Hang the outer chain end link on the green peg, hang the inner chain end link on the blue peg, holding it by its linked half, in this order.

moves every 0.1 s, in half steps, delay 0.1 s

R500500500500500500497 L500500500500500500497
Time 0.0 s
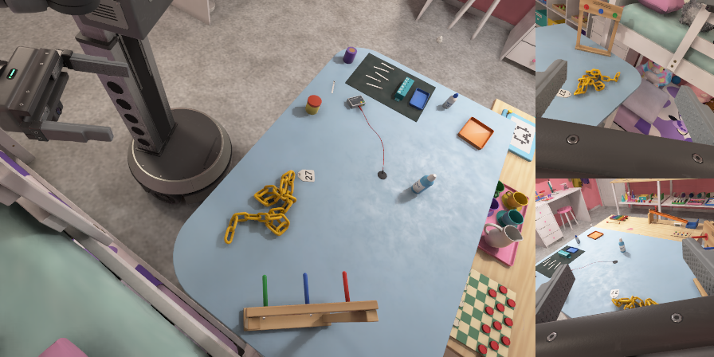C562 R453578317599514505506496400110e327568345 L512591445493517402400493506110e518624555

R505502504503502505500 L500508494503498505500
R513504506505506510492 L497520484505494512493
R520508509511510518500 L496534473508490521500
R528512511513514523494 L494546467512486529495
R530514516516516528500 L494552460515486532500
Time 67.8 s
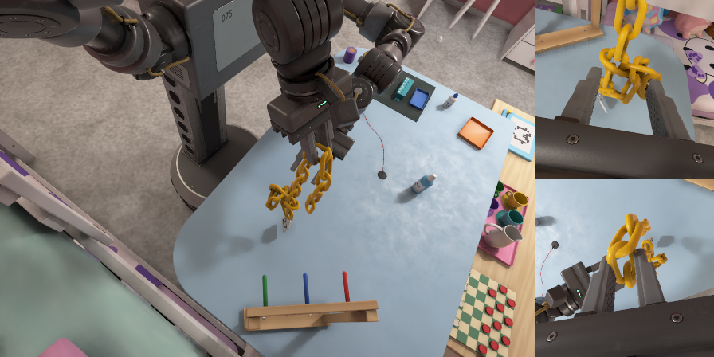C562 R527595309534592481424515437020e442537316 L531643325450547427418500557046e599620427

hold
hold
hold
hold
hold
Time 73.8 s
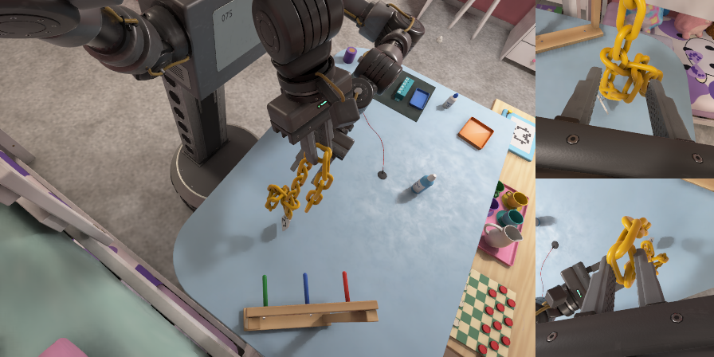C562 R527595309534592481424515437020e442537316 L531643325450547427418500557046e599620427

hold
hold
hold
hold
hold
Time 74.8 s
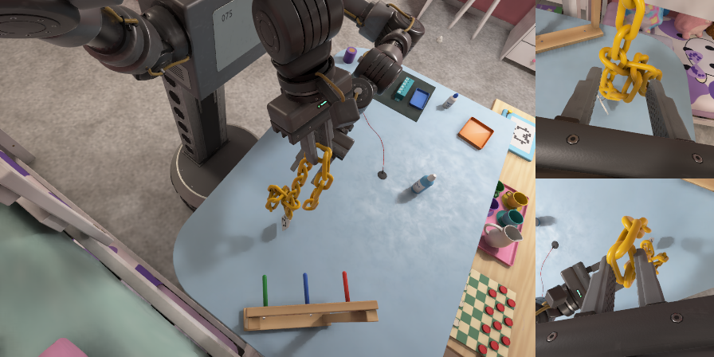C562 R527595309534592481424515437020e442537316 L531643325450547427418500557046e599620427

hold
hold
hold
hold
hold
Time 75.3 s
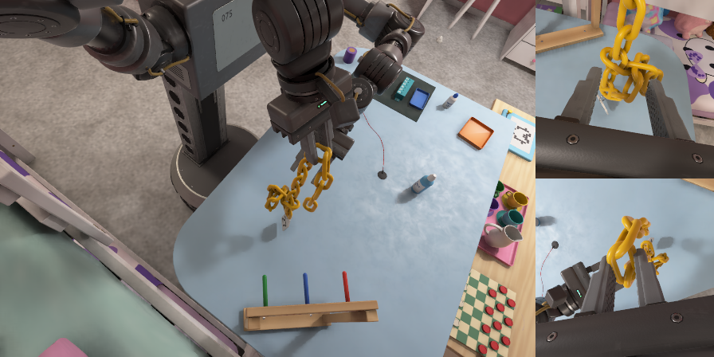C562 R527595309534592481424515437020e442537316 L531643325450547427418500557046e599620427

hold
hold
hold
hold
hold
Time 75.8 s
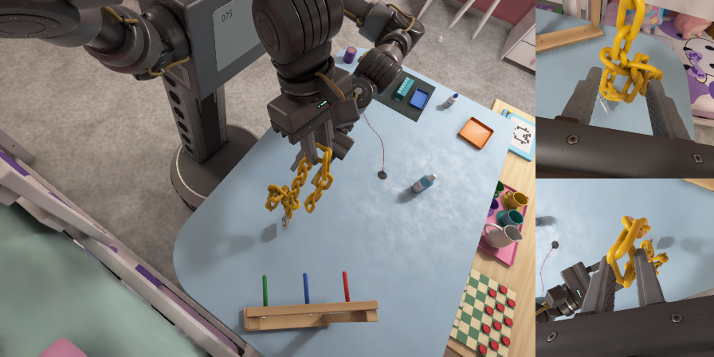C562 R527595309534592481424515437020e442537316 L531643325450547427418500557046e599620427

hold
hold
hold
hold
hold
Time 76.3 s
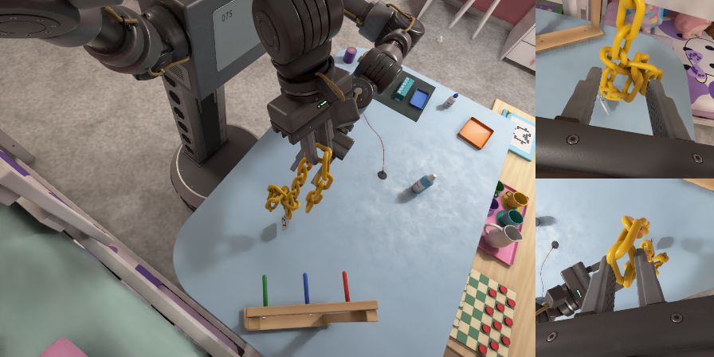C562 R527595309534592481424515437020e442537316 L531643325450547427418500557046e599620427

hold
hold
hold
hold
hold
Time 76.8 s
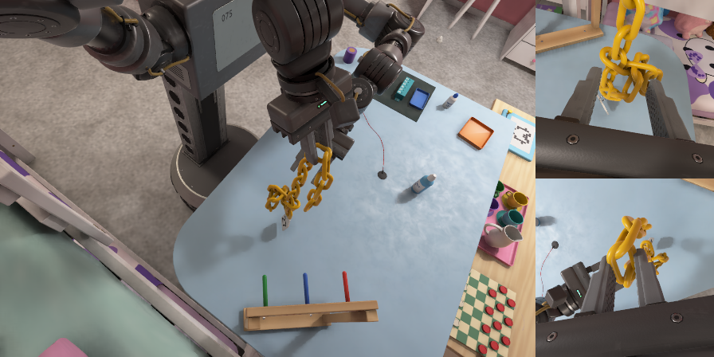C562 R527595309534592481424515437020e442537316 L531643325450547427418500557046e599620427

hold
hold
hold
hold
hold
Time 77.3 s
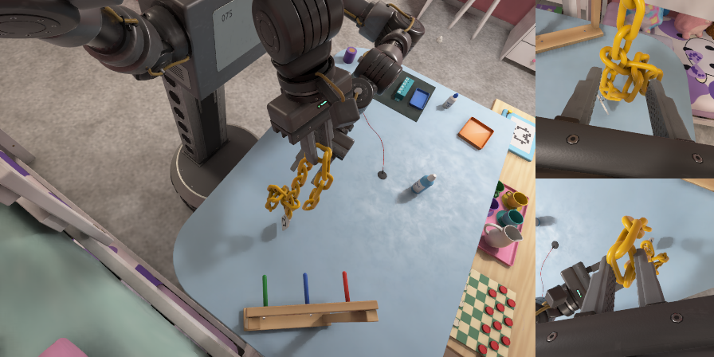C562 R527595309534592481424515437020e442537316 L531643325450547427418500557046e599620427

hold
hold
hold
hold
hold
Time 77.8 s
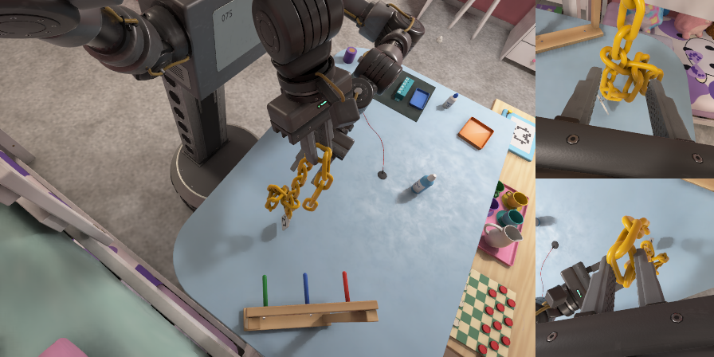C562 R527595309534592481424515437020e442537316 L531643325450547427418500557046e599620427

hold
hold
hold
hold
hold
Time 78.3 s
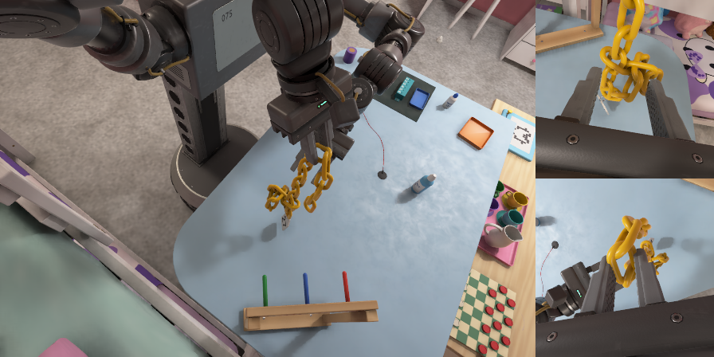C562 R527595309534592481424515437020e442537316 L531643325450547427418500557046e599620427

hold
hold
hold
hold
hold
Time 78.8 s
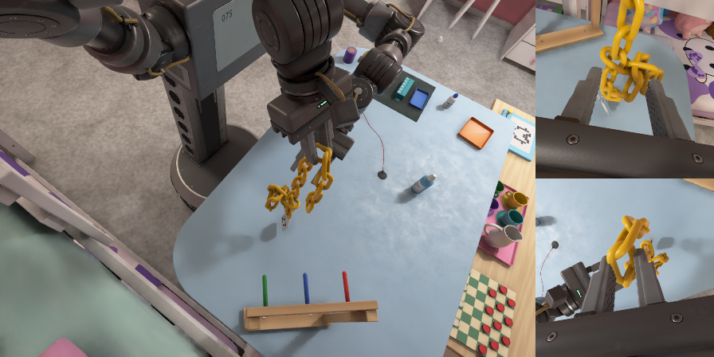C562 R527595309534592481424515437020e442537316 L531643325450547427418500557046e599620427

hold
hold
hold
hold
hold
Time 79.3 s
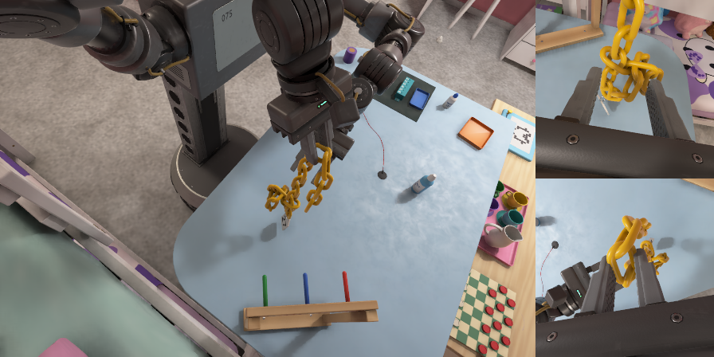C562 R527595309534592481424515437020e442537316 L531643325450547427418500557046e599620427

hold
hold
hold
hold
hold
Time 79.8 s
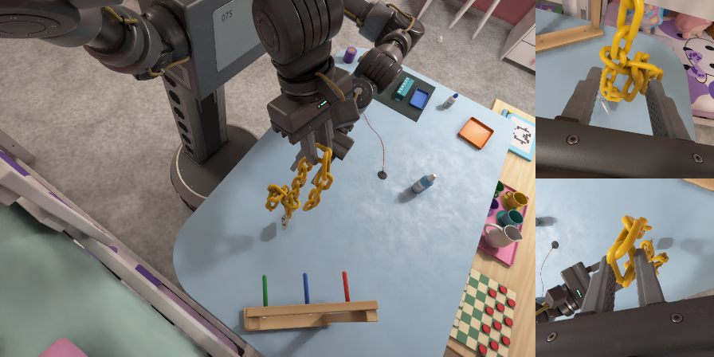C562 R527595309534592481424515437020e442537316 L531643325450547427418500557046e599620427

hold
hold
hold
hold
hold
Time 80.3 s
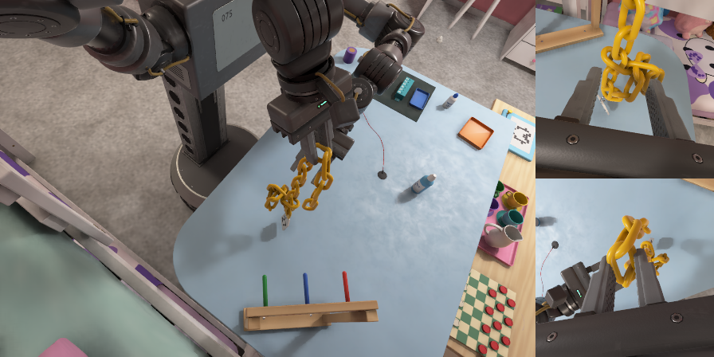C562 R527595309534592481424515437020e442537316 L531643325450547427418500557046e599620427

hold
hold
hold
hold
hold
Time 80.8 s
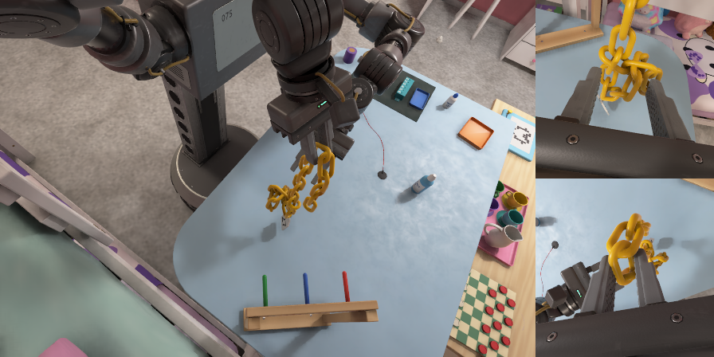C562 R527595309534592481424515437020e442537316 L531643325450547427418500557046e599620427

hold
hold
hold
hold
hold
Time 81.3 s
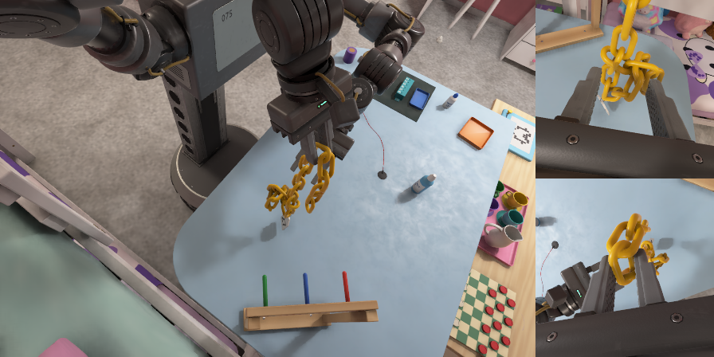C562 R527595309534592481424515437020e442537316 L531643325450547427418500557046e599620427

hold
hold
hold
hold
hold
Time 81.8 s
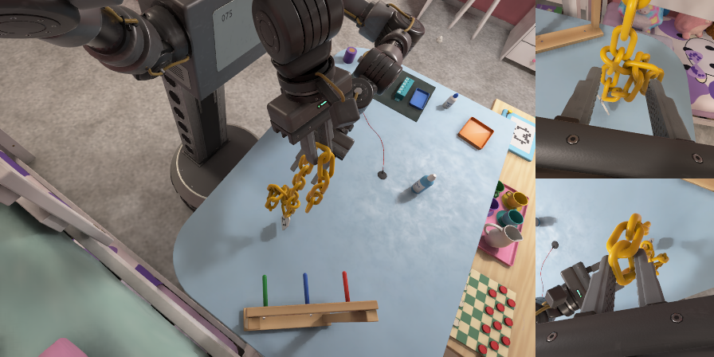C562 R527595309534592481424515437020e442537316 L531643325450547427418500557046e599620427

hold
hold
hold
hold
hold
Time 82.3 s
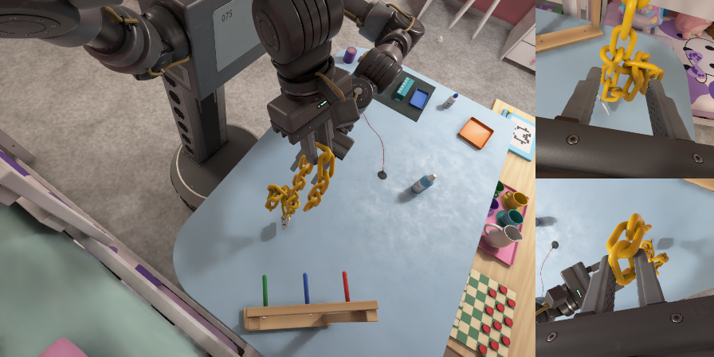C562 R527595309534592481424515437020e442537316 L531643325450547427418500557046e599620427

hold
hold
hold
hold
hold
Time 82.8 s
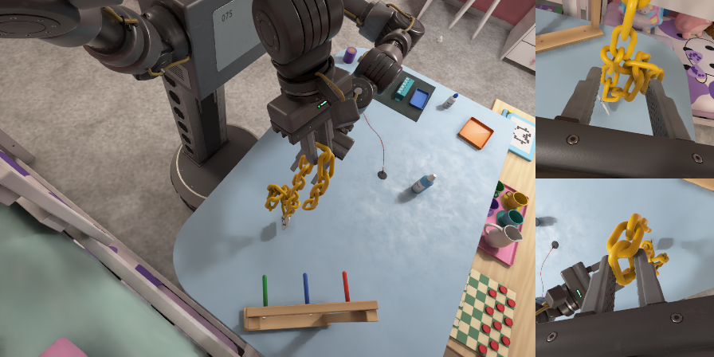C562 R527595309534592481424515437020e442537316 L531643325450547427418500557046e599620427

hold
hold
hold
hold
hold
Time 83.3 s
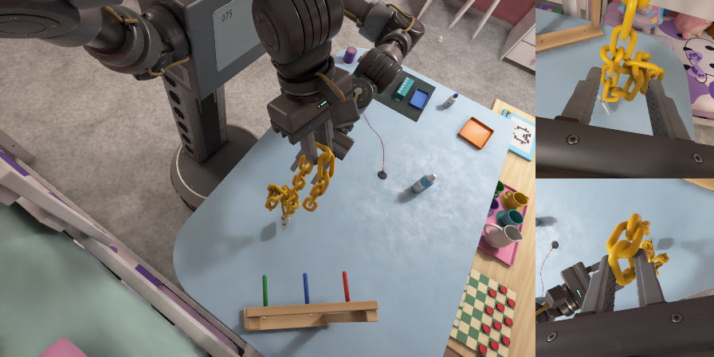C562 R527595309534592481424515437020e442537316 L531643325450547427418500557046e599620427

hold
hold
hold
hold
hold
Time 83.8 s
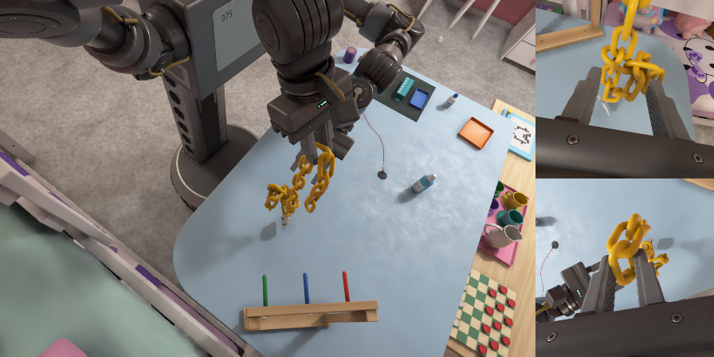C562 R527595309534592481424515437020e442537316 L531643325450547427418500557046e599620427

hold
hold
hold
R499500502500494500500
R499500504500488500500
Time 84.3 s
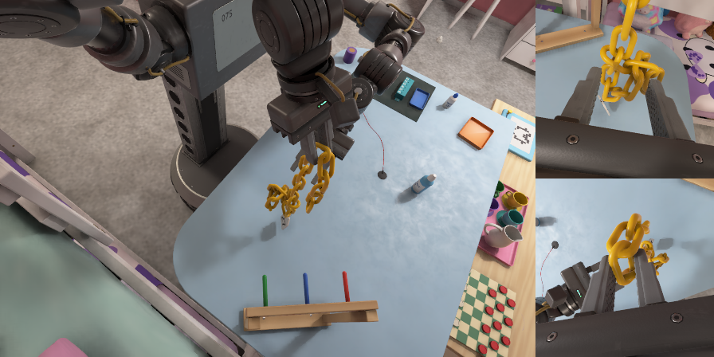C562 R527595309534592481424515437020e442537316 L531643325450547427418500557046e599620427

R496500507500482500500
R493500508500478500500
R495500509501472498500
R494500511501468498500
R492500510500466500500
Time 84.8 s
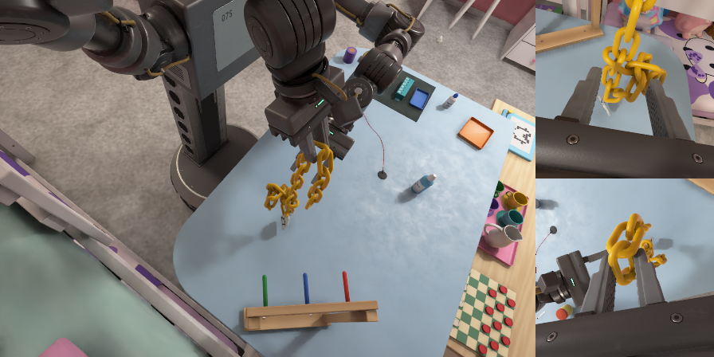C562 R527595311537592488437515423020e438539314 L531643325450547427418500557046e599620427

R492500512500462500500
R494500513500460500500
R491500514500460500500
R491500514500460500500e490514486
R491500514500460500500
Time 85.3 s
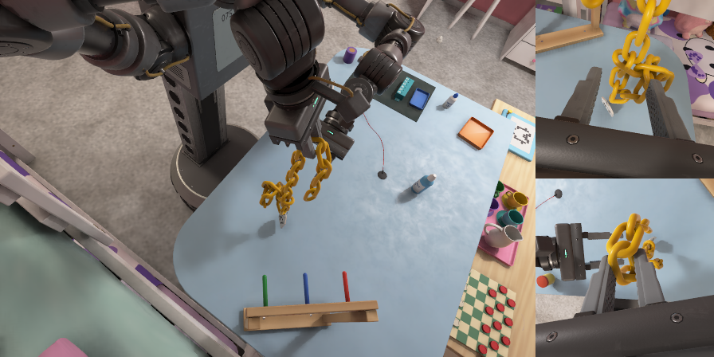C562 R525595314539592500466515407020e434541311 L531643325450547427418500557046e599620427

R491502514502460501500
R489502513502462501500 L499500502
R489500513500462500500 L497500503501502498500
R489500513500460500500 L492502504501504498500
R489500515500460500500 L489502507501508498500
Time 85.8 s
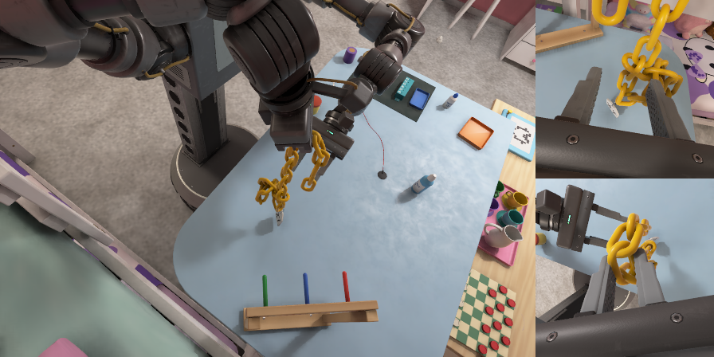C562 R522596317536592514500515401020e433543310 L530643325449547428418500557046e599619427

R489502513500460500500 L487504508503510499500
R489500513500460500500 L487504508503510499500
R489500513500460500500 L487504508503510499500
R487500515500462500500e506500500 L487502508501510498500
R487500515500462500500 L487502508501510496500
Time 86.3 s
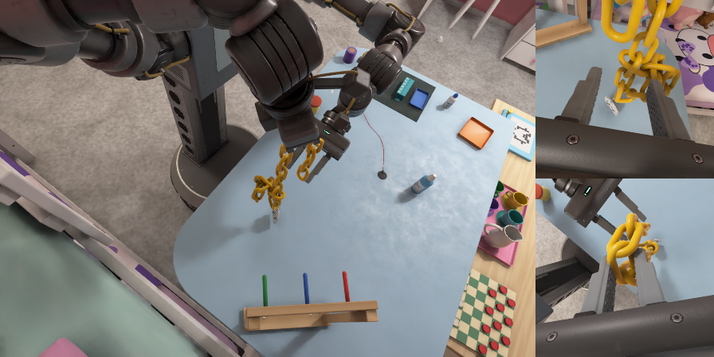C562 R519596321529592525534515407020e434542310 L527644327444549433423500564046e598618426

R487502513500460500500 L485504508503510497500
R488502511500460500500 L485504508503510499500
R488500511500464500500 L487504508503510499500
R488500511500468500500 L489504509503510499500
R489500509500472500500 L487504508501510498500
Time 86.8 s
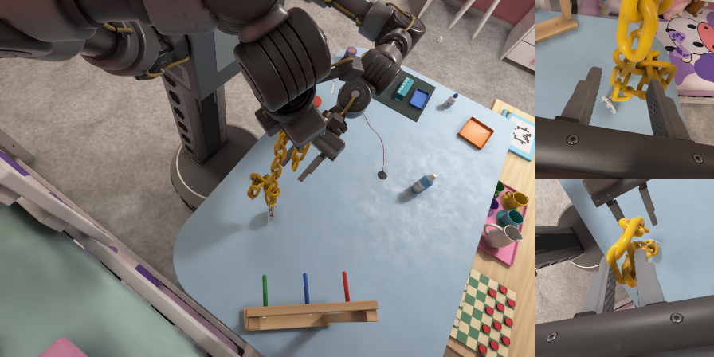C562 R516597324519592534563515423020e436540313 L524645329440551439429500570046e597617424

R489500509500476500500 L487504508501510498500
R492500506500480500500 L489504507503508499500
R494500504500486500500 L492502506503506499500
hold
hold
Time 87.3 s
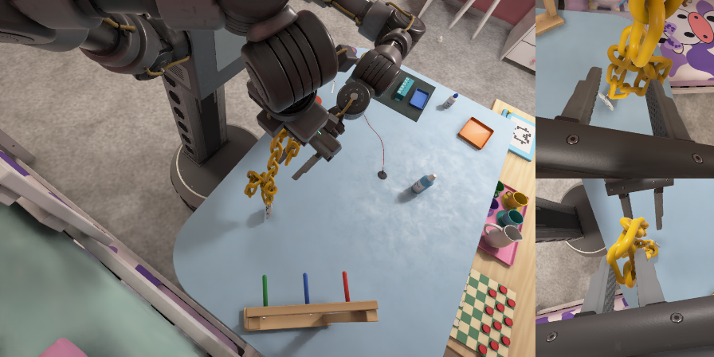C562 R514597325513592537575515436020e438538315 L521646330436553444434500575046e597616423

hold
hold
hold
hold
hold
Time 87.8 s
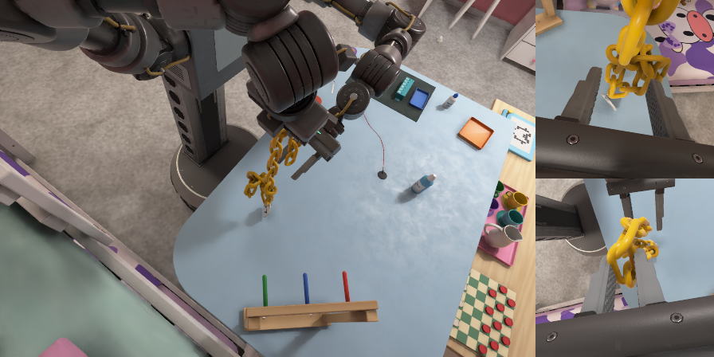C562 R514597325513592537575515436020e438538315 L521646330436553444434500575046e597616423

hold
hold
hold
hold
hold
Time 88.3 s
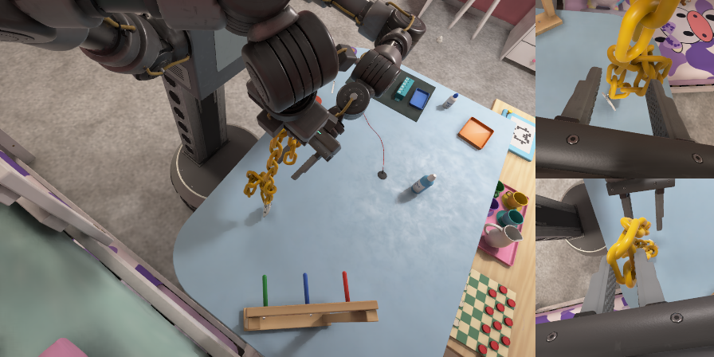C562 R514597325513592537575515436020e438538315 L521646330436553444434500575046e597616423

hold
hold
hold
hold
hold
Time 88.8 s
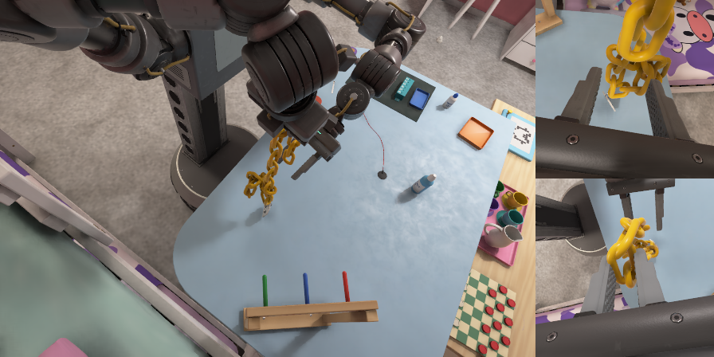C562 R514597325513592537575515436020e438538315 L521646330436553444434500575046e597616423

hold
hold
hold
hold
hold
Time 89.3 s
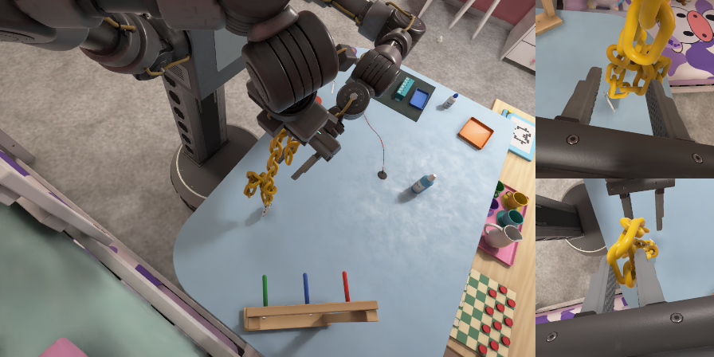C562 R514597325513592537575515436020e438538315 L521646330436553444434500575046e597616423

hold
hold
hold
hold
hold
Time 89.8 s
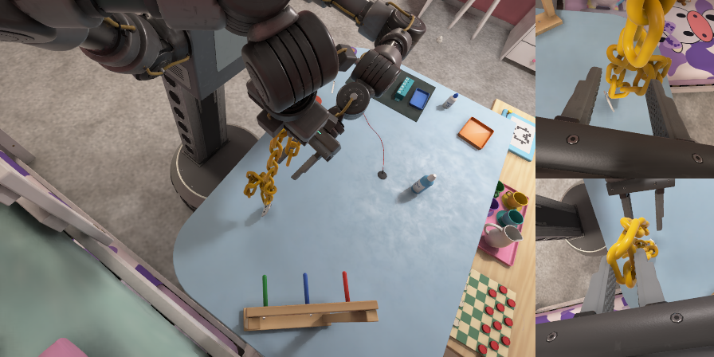C562 R514597325513592537575515436020e438538315 L521646330436553444434500575046e597616423

hold
hold
hold
hold
hold
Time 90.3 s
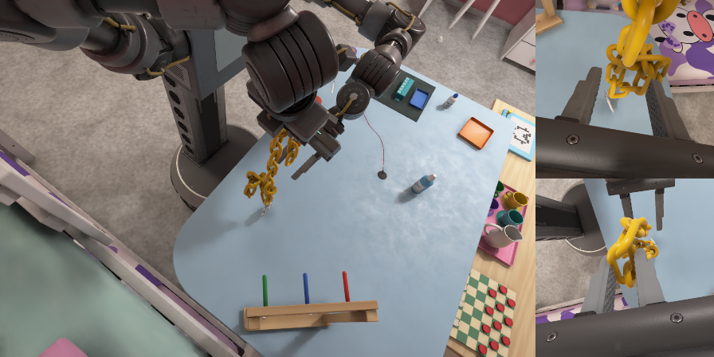C562 R514597325513592537575515436020e438538315 L521646330436553444434500575046e597616423

hold
hold
hold
hold
hold
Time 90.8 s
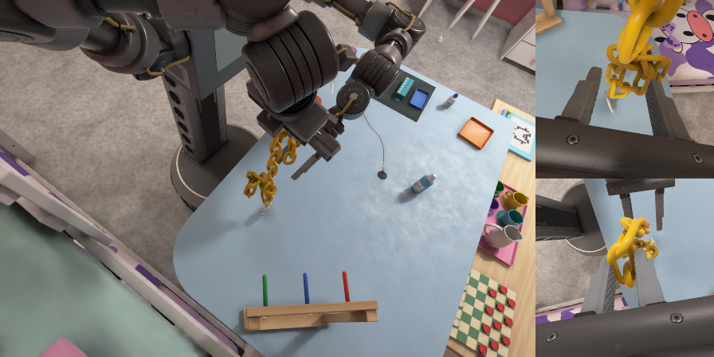C562 R514597325513592537575515436020e438538315 L521646330436553444434500575046e597616423

hold
hold
hold
hold
hold
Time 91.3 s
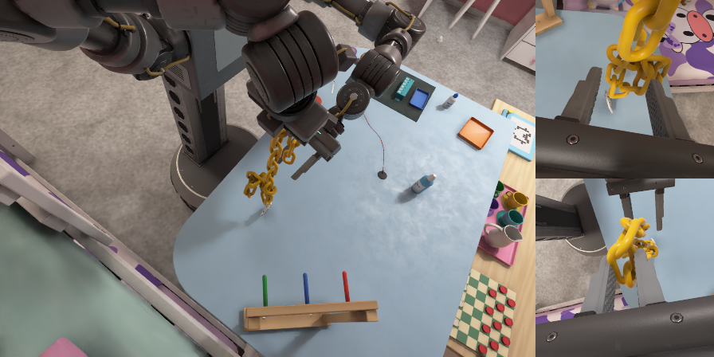C562 R514597325513592537575515436020e438538315 L521646330436553444434500575046e597616423

hold
hold
hold
hold
hold
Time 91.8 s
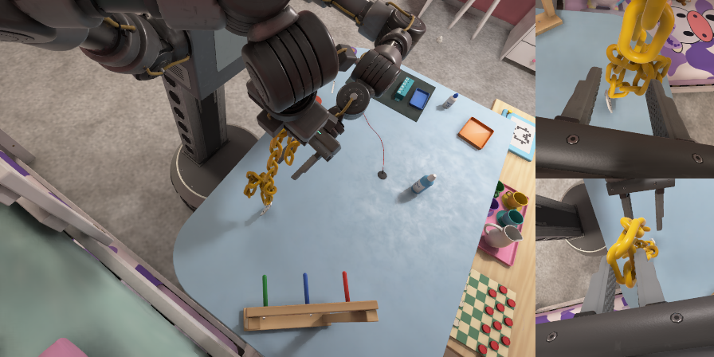C562 R514597325513592537575515436020e438538315 L521646330436553444434500575046e597616423

hold
hold
hold
hold
hold
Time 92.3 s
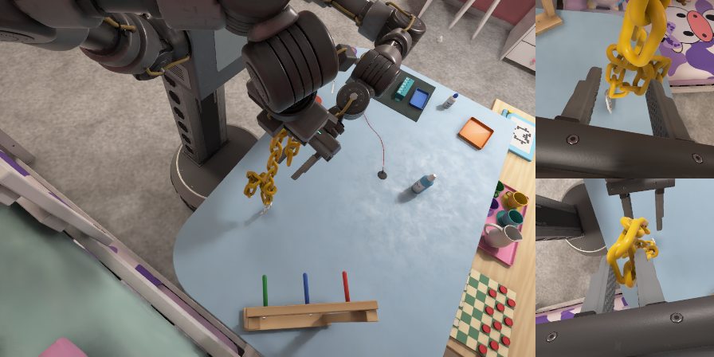C562 R514597325513592537575515436020e438538315 L521646330436553444434500575046e597616423

hold
hold
hold
hold
hold
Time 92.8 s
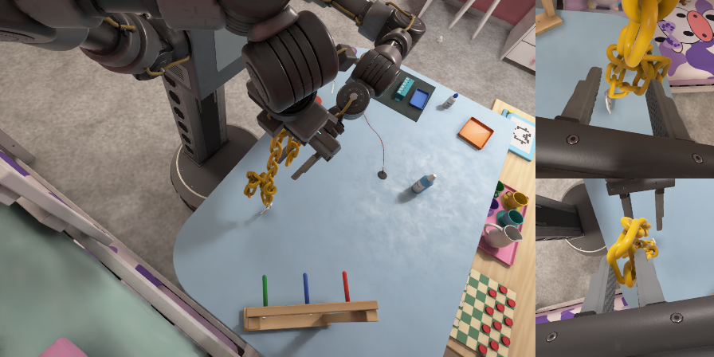C562 R514597325513592537575515436020e438538315 L521646330436553444434500575046e597616423

hold
hold
hold
hold
hold
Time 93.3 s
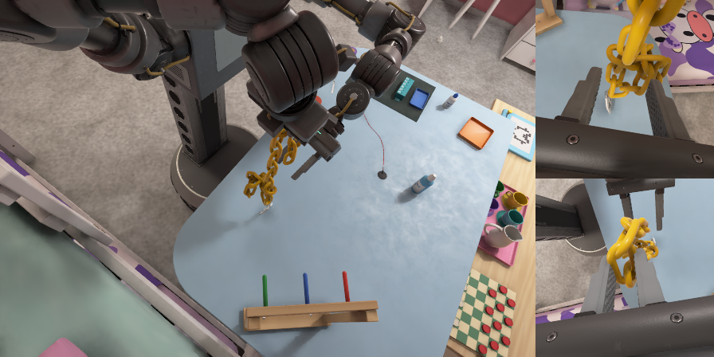C562 R514597325513592537575515436020e438538315 L521646330436553444434500575046e597616423

hold
hold
hold
hold
hold
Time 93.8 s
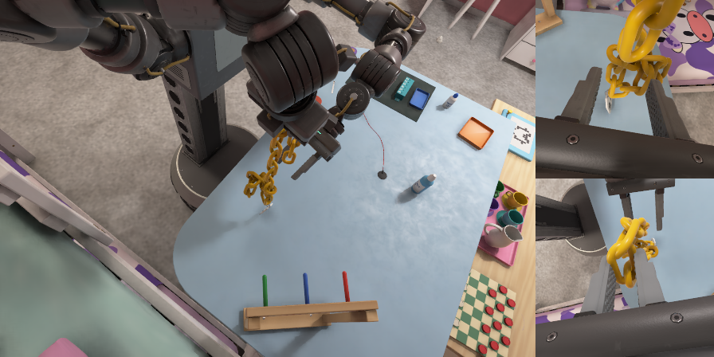C562 R514597325513592537575515436020e438538315 L521646330436553444434500575046e597616423

hold
hold
hold
hold
hold
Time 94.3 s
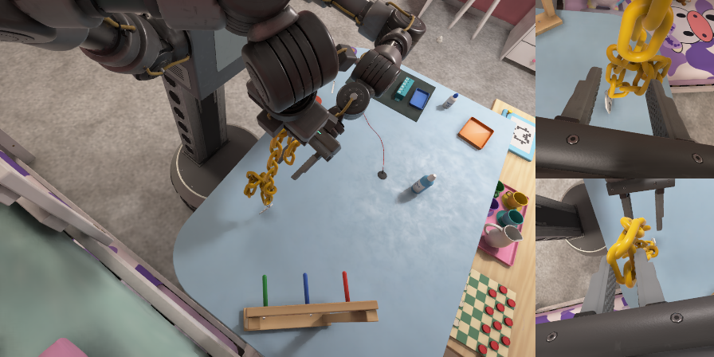C562 R514597325513592537575515436020e438538315 L521646330436553444434500575046e597616423

hold
hold
hold
hold
hold
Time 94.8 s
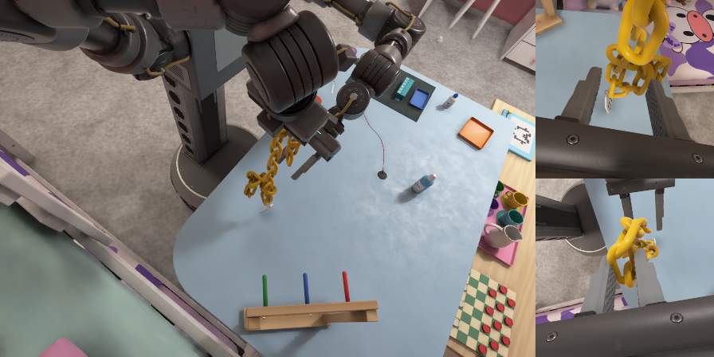C562 R514597325513592537575515436020e438538315 L521646330436553444434500575046e597616423

hold
hold
hold
hold
hold
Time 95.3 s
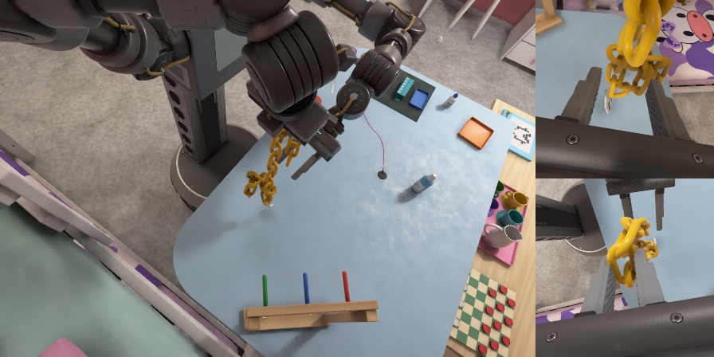C562 R514597325513592537575515436020e438538315 L521646330436553444434500575046e597616423

hold
hold
hold
hold
hold
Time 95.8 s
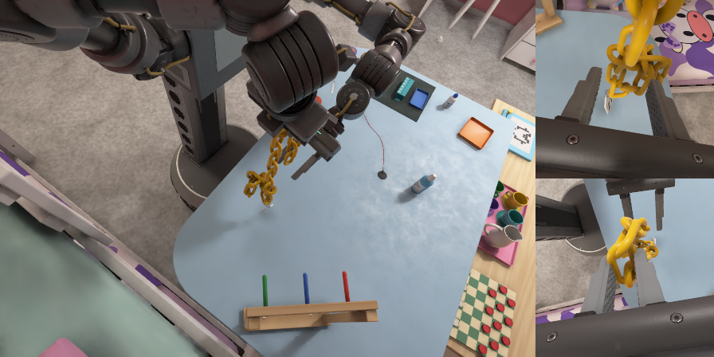C562 R514597325513592537575515436020e438538315 L521646330436553444434500575046e597616423

hold
hold
hold
hold
hold
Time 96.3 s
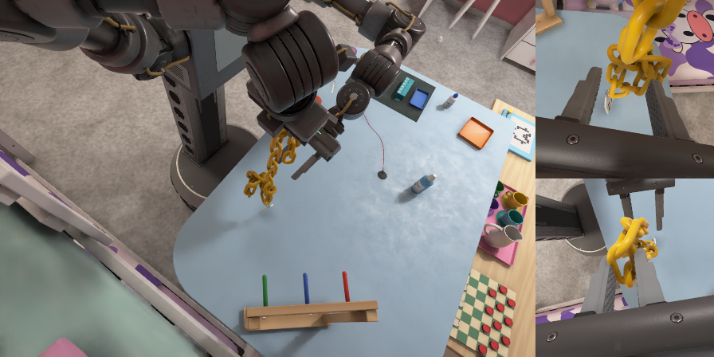C562 R514597325513592537575515436020e438538315 L521646330436553444434500575046e597616423

hold
hold
hold
hold
hold
